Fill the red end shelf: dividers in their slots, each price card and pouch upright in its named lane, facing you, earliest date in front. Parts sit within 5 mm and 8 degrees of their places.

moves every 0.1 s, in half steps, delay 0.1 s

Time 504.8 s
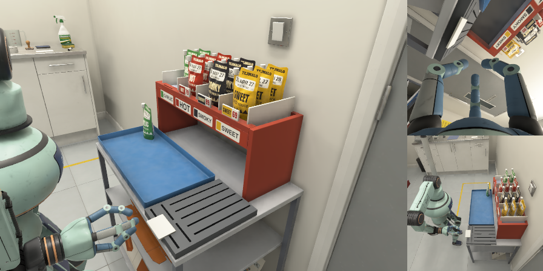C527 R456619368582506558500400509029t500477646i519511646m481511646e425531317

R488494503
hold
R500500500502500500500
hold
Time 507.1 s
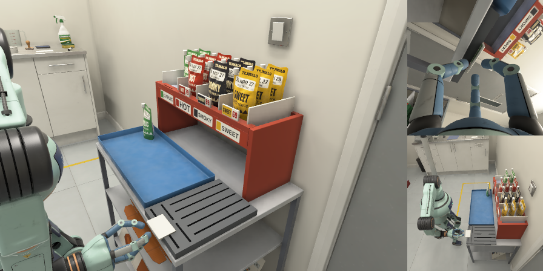C527 R462638374581500559500400500029t500477646i519511646m481511646e431553327

R511496511
R515496514
R515498514
R515500514
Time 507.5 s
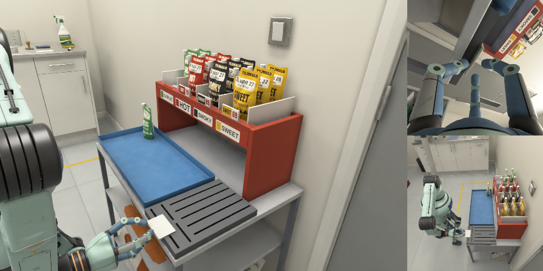C527 R464637376581500559500400500029t500477646i519511646m481511646e434553329

R515500512
R515500510
R513500507
hold
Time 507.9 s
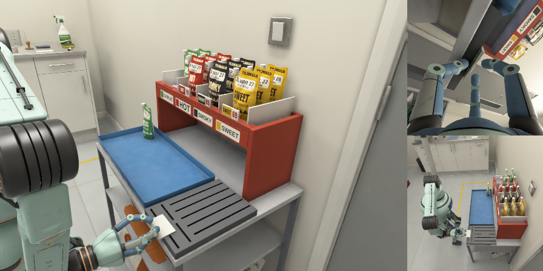C527 R468637379581500559500400500029t500477646i519511646m481511646e438553332

Rt500500501
hold
R502500502
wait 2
Rt500504500i496498500m504498500
hold
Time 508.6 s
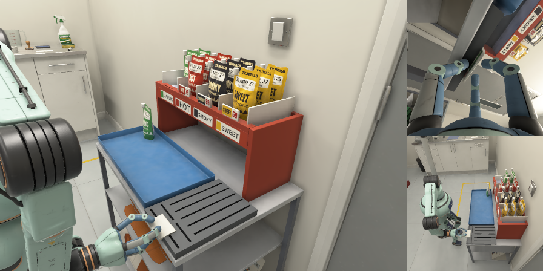C527 R468637379581501559500400500028t500478646i519511646m481511646e438553333

Rt500505500i496498500m504497500
Rt500504500i496497500m504497500
Rt500504500i496497500m504497500
Rt500504500i496497500m504498500
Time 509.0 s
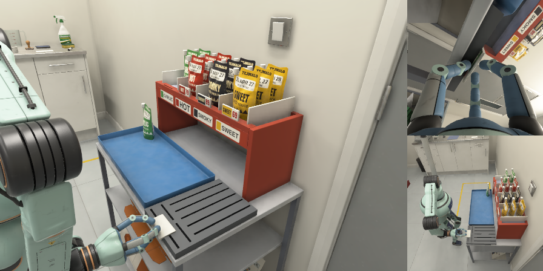C527 R468637379581501559500400500018t500483646i515508647m485508647e438553333

Rt500504500i495498500m504498500
Rt500504500i495498500m504498500
Rt500504500i495498500m504497500
Rt500499501i495497500m504497500
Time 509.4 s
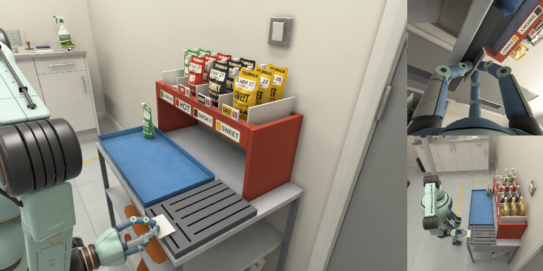C527 R468637379581501559500400500009t500486646i510506647m490506647e438553333

Ri495496500m502498500
Rt500503498i496497497m504497497
Rt500511495i488492491m512493492
Rt500518490i481488484m520488485
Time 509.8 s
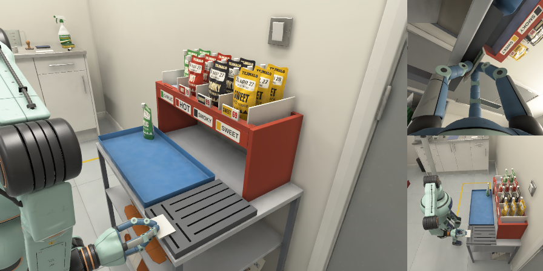C527 R468637379581500559500400500004t500486646i506504647m492504646e438553333

Rt500520489i479487483m521487484
Ri480487484m521487484
R502494500t500517491
R502486500
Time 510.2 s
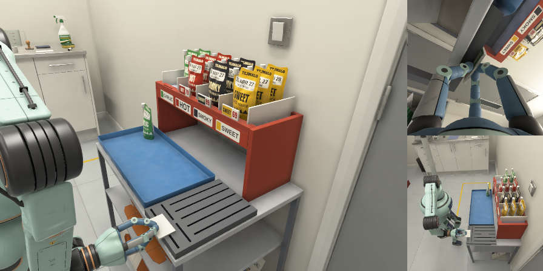C527 R468637379581500559500400500001t500489645i505504645m494504645e438553333

R502482500t500517490i479487483
R502480500
R500480500
R498480500
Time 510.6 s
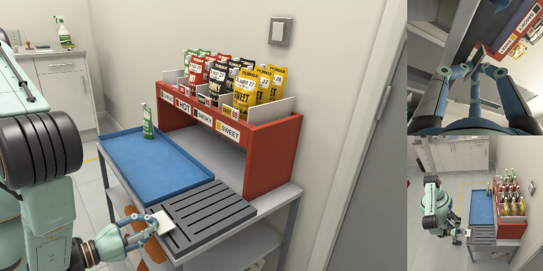C527 R468633379581500559500400500001t500489645i505504645m494504645e439550333

R498486500
R500494500
hold
hold
R498482498
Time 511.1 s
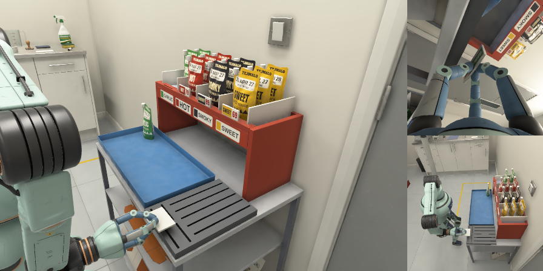C527 R468631379581500559500400500001t500489645i505504645m494504645e439547332

R496460498
R496446498
R496438498
R496434498
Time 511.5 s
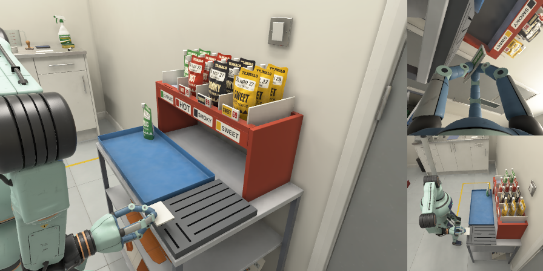C527 R468624379581500559500400500001t500489645i505504645m494504645e439540330

R494436497
R494446497
R496460498
R500478498
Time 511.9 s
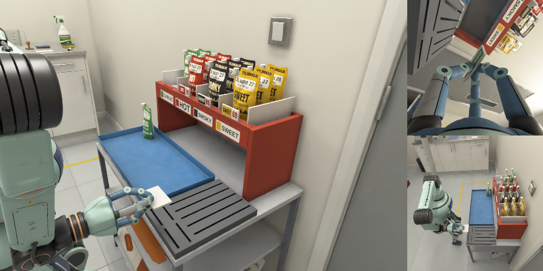C527 R467610378581501558500400500001t500489645i505504645m494504645e439527328

hold
R500500500
hold
R500500500
R506496501493500505500
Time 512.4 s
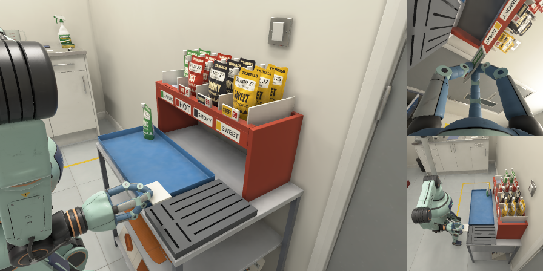C527 R466607378581500559500400500001t500489645i505504645m494504645e438524328

R514492503485498513500
R518490504480498516500
R520490504480500518500
R522488506478502520500
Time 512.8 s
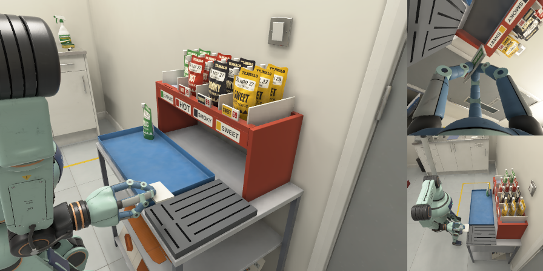C527 R469606378580512559507401510001t500489645i505504645m494504645e440515330

R521486508476502522500
R521486510474502522500
R521486510472502523500
R519484512472504523500
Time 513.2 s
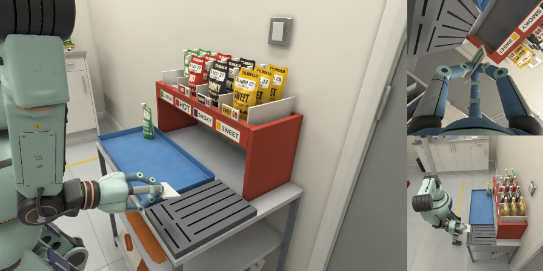C527 R473604380577534553523406527001t500489645i505504645m494504645e444498340

R521482514472506521500
R524484516472508521500
R526486519472508521500
R524484520472510519500
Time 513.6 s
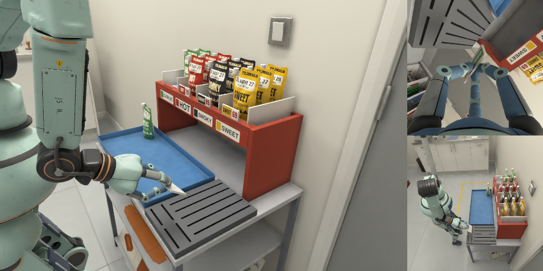C527 R478601382571557540539420545001t500489645i505504645m494504645e446479358

R522482520474512518500
R520480524478516518500
R518480526480520518500
R515478528484524517500
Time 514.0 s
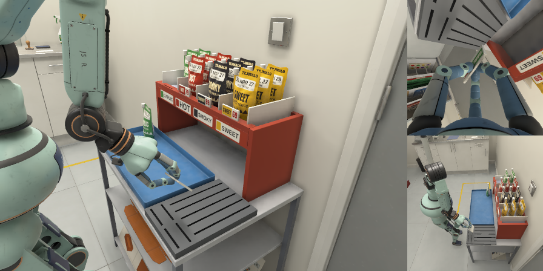C527 R483598386565573521554436555001t500489645i505504645m494504645e444465379

R513476529488526515500
R509474531492524515500
R507474531496522516500
R505472531501520514500
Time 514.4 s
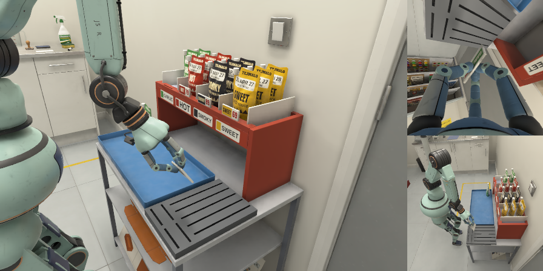C527 R485593392557582503571449549001t500489645i505504645m494504645e437456397

R503472532503516514500
R501472534505510515500
R502472536504504517500
R500472536502500516500
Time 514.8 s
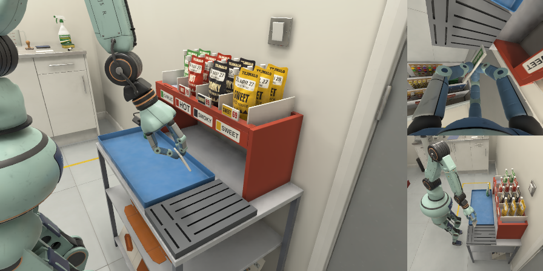C527 R485587400548588498581457539001t500489645i505504645m494504645e428450404

R500472538502496516500
R500472538502492516500
R500472538500492518500
R498472540500492518500
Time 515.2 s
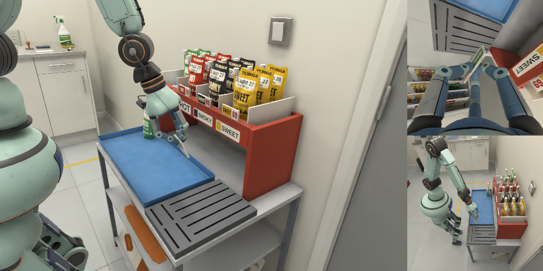C527 R485581408536593500585467541001t500489645i505504645m494504645e422446406

R496472542500492516500
R494474542500492516500
R494474542498492516500
R494474540498492516500
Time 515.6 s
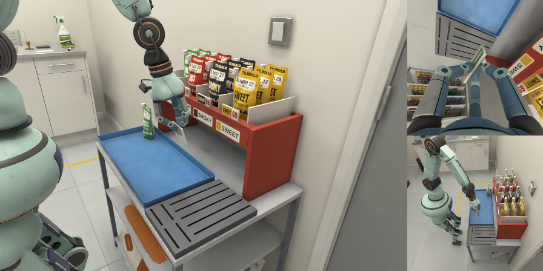C527 R484575417524597501586478546001t500489645i505504645m494504645e418444409

R492474537500492516500
R492476537501492514500
R492478537499492514500
R490478535499492514500
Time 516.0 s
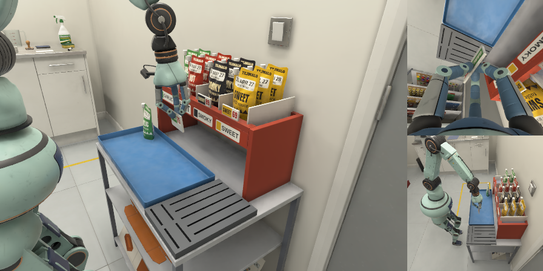C527 R482570425512599502585489551001t500489645i505504645m494504645e416443411

R491480533499492512500
R493482531499494512500
R493484525497494510500
R496490516499496506500
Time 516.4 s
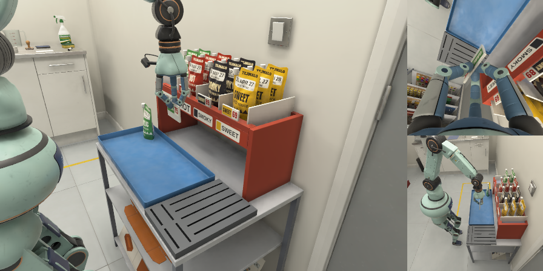C527 R479565433503600500583497556001t500489645i505504645m494504645e416444413

R497496506
hold
hold
hold
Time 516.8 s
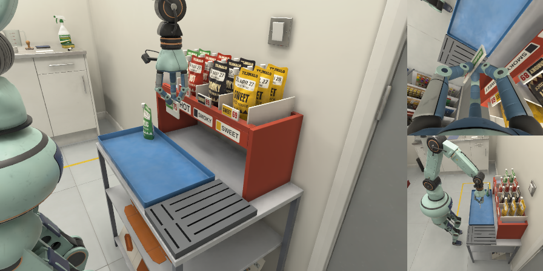C527 R479564435500600500582500557001t500489645i505504645m494504645e416444414

R496496516
R490492537
R484486563498500500500
R478480582
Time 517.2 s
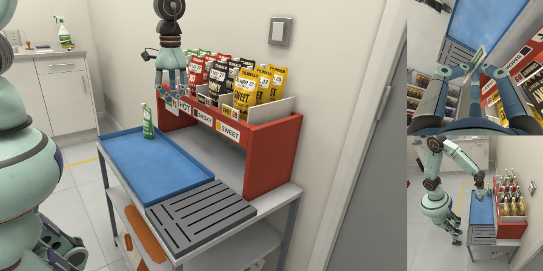C527 R477563440500600500582500557001t500489645i505504645m494504645e415444415

R475478594
R476480598498500498500
R478480600
R478482602
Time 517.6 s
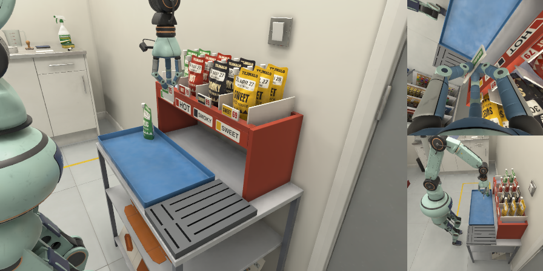C527 R472558461502600498582500557001t500489645i505504645m494504645e413444422

R480484603500498500500
R482486603498498498500
R484488603
R486490603498500500500
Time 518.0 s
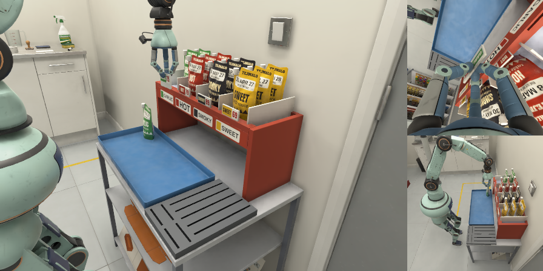C527 R467555484503600496582500558001t500489645i505504645m494504645e412447431

R490494603
R492500604500500498500
R492506604500500498500
R492514602
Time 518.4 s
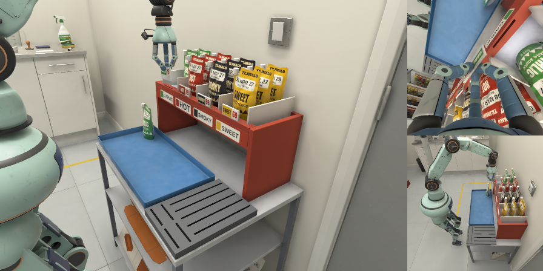C527 R465554507503600495582500558001t500489645i505504645m494504645e414455444

R496528586500498498500
R497540568
R498542538
R501536514
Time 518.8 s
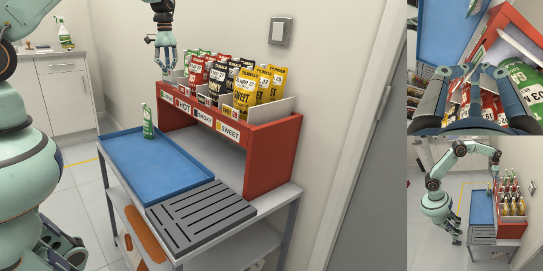C527 R463561524504600494581500558001t500489645i505504645m494504645e417468457

R502520500
R500506498500500500500
hold
hold
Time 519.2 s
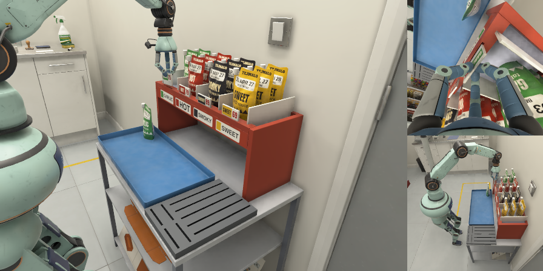C527 R463564525504600494581500558001t500489645i505504645m494504645e418471459

hold
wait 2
R500504502498500498500
R502508502498502496500
R500510502498502496500
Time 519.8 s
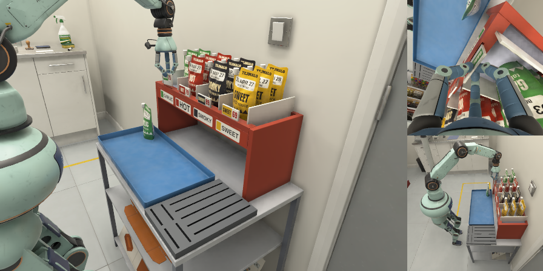C527 R463565525505600493581500558001t500489645i505504645m494504645e417471460

R500510502496500498500
R498510504
R497510506500500500500
R498512502504500502500i480487484
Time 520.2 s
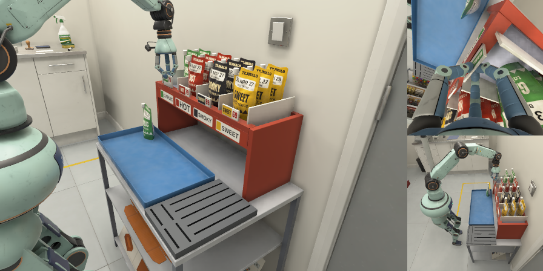C527 R464567525507599492581499558000t500489645i504504645m494504645e417473461

R500518500506500505500
R502526498509500507500t500517491
R505534494511500509500
R505532494507500507500
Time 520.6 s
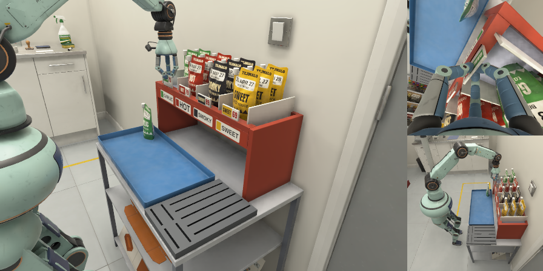C527 R464568525503600498582499558000t500489645i504504645m494504645e418472460

hold
hold
R502512498
R502504498
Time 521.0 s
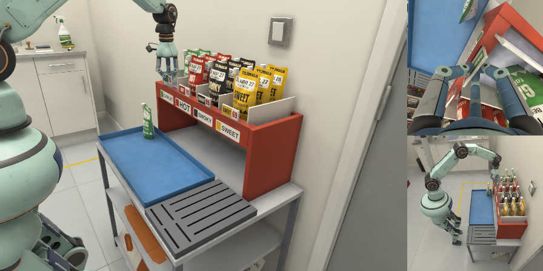C527 R464569525501600500582499558000t500489645i504504645m494504645e419471459

R500500498
R500494498
hold
hold
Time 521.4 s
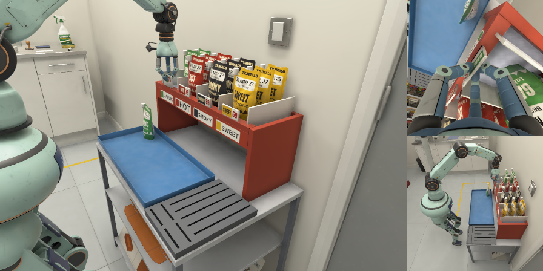C527 R464568525501600500582499558000t500489646i504504645m494504645e419471458

hold
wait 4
R500498502494500497500
R500496502490498497500
R500498504488498497500
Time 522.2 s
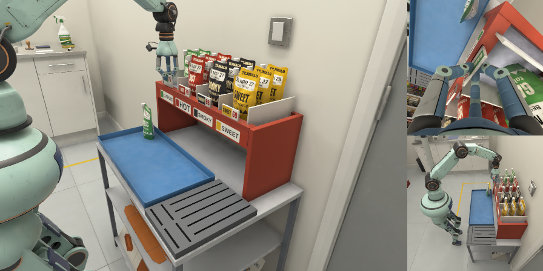C527 R464568525502600498582500558000t500489646i504504645m494504645e419471459

R500498504488500497500
R498500502492500497500
hold
hold
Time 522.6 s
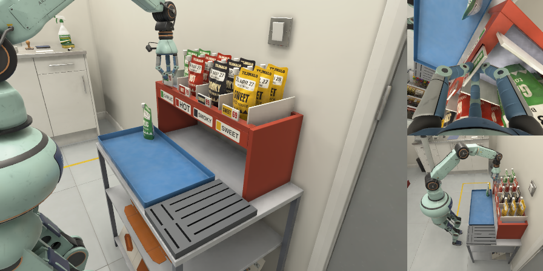C527 R464568525504599491581502559000t500489646i504504645m494504645e418474461

hold
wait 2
R498500498500498500500
hold
hold
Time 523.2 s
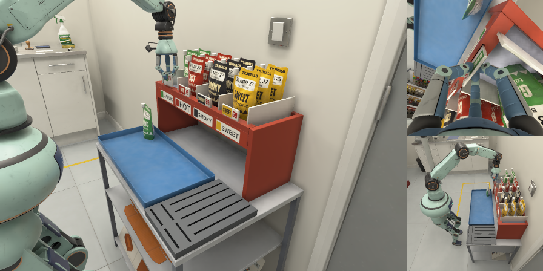C527 R464568525504599491581502559000t500489646i504504645m494504645e418474461

hold
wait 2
R500504500
R500506500
R500508500
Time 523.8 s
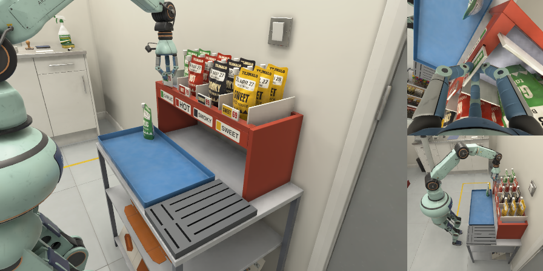C527 R463568525504599491580502559000t500489646i504504645m494504645e418474461

R500508500
hold
hold
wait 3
R500500504498500502500
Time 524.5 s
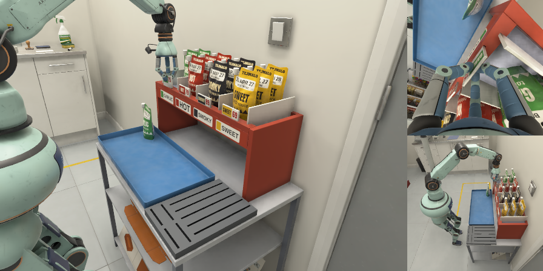C527 R463569525504599491581502559000t500489646i504504645m494504645e418474462

R499502508
R500508504500502504500
R502510498506502505500
R503516494509500507500
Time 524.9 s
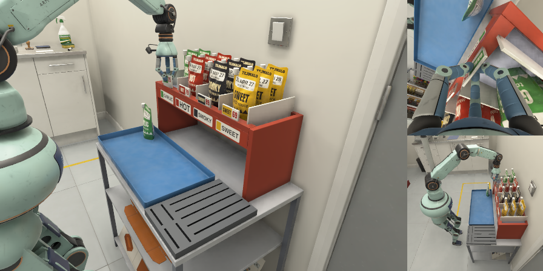C527 R463570526503599490581504559000t500489646i504504645m494504645e419476463

R505520494511498507500
R504514496510500505500
R502504498
hold
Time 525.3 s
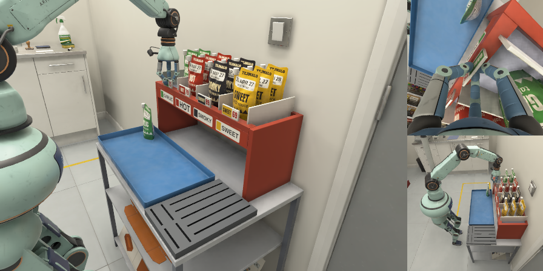C527 R464573525498600497581503559000t500489646i504504645m494504645e421475461

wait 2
Rt500509496i489493493m511493493
Rt500501500i499500500m501500500
Rt500498500i502501500m498501500
Rt500496500i503502500m497502500
Rt500489500i511506500m490505500
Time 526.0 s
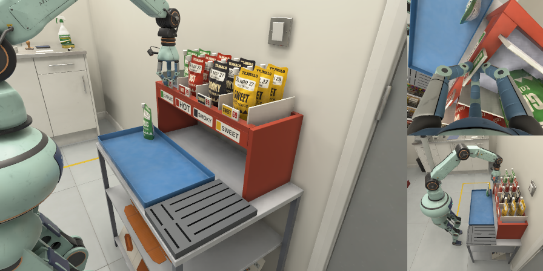C527 R464573525498600497581503559004t500487646i506505646m493505646e421475460

Rt500475500i522511501m480511501
Rt500481500m481510501
Rt500490500m486508501
Ri507503500
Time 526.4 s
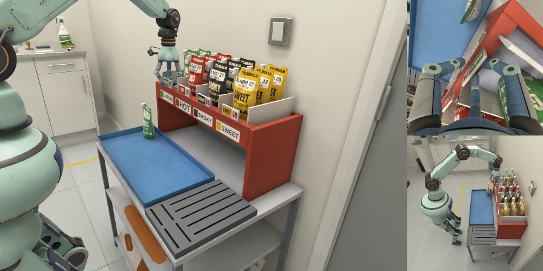C527 R464573525498600497581503559041t500467647i522514647m478513646e421475460

hold
R500492500
R500476500
R496458500m499500500
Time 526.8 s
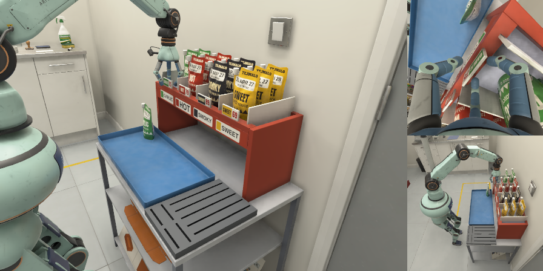C527 R464573525498600497581503559051t500466647i529517647m471517647e421475460

R490448499
R472454499
R446472499
R425500503
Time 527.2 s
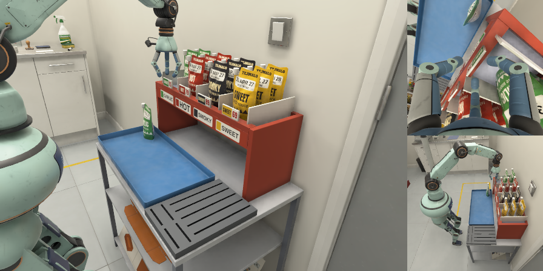C527 R461563525498600497581503559051t500466647i529517647m471517647e418470458

R417530506500502498500
R424556513502502498500
R444574521
R461586526502502500500
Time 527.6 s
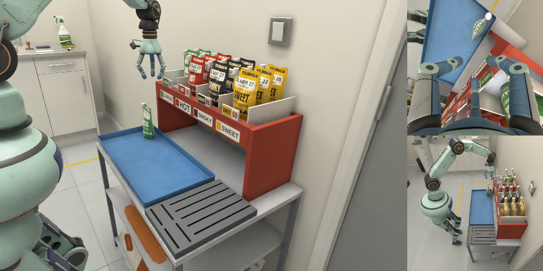C527 R444568526499600498581502558051t500466647i529517647m471517647e410465458

R473594529
R483588528502500498500
R489576525
R494556518
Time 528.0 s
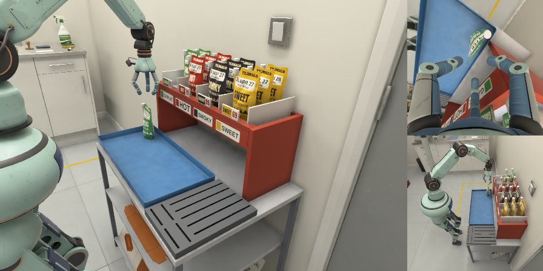C527 R438588532500600499582501558051t500466647i529517647m471517647e410475467

R499538510502500500500
R501520506
R500508502
hold
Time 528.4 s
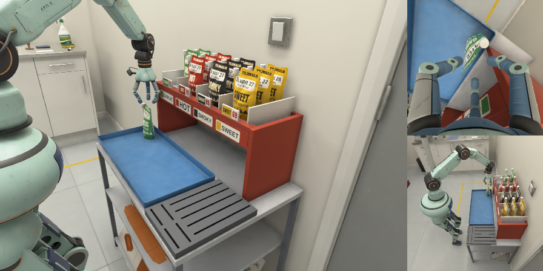C527 R437597535500600500582500558051t500466647i529517647m471517647e411481471

hold
hold
hold
R498514496500506500500
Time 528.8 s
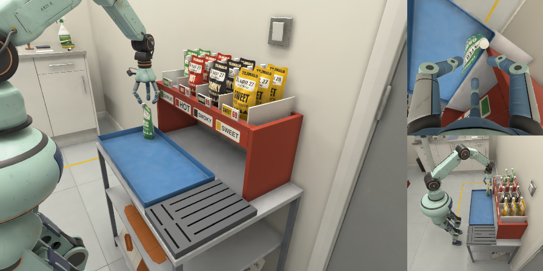C527 R437597535500600500582500558051t500466647i529517647m471517647e411481471

R497530494500510500500
R498544496
R500554498500504500500
R500558500
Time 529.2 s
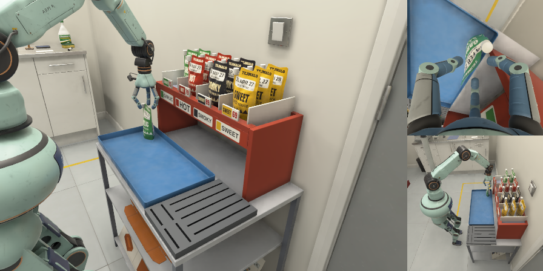C527 R437605534500600500584500554051t500466647i529517647m471517647e412484472

R500558500
R500548500
R500534498
R500518500
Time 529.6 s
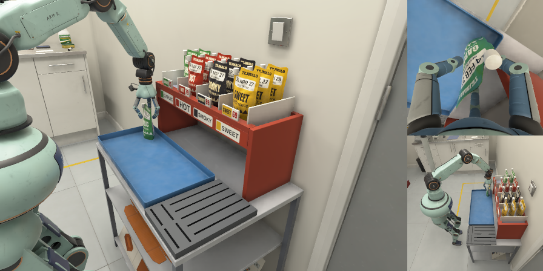C527 R437616534500600500585500553051t500466647i529517647m471517647e413492476

R500506500
hold
hold
Rt500505500i495498500m505497500
hold
